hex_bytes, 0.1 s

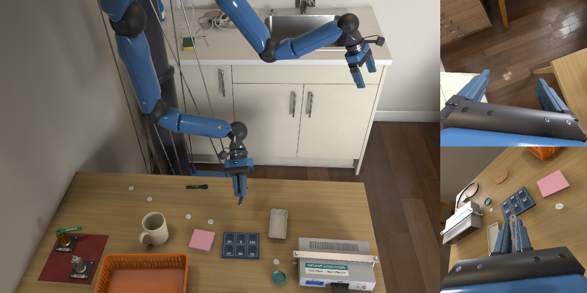R 0 1067 865, 0 61 -79, -89 36 28, 14. L 499 855 1231, 41 89 -19, -60 11 -80, 94. Base. Camera 1183, -5 69 72, 100 7 0

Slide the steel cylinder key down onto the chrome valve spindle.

9277FD84C8A6864823FFF800800800800800800000800800800
